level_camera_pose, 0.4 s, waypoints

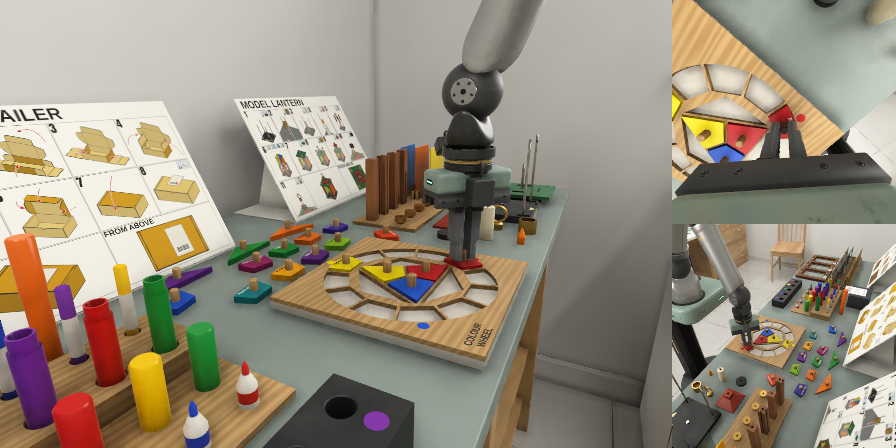R 179 222 574, 0 100 0, 97 0 23, 12. Base. Camera 1040, -1 29 96, 100 3 0
R545556393500600500597500523012 B500500500

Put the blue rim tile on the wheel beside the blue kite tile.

R544554393500600500597500523028
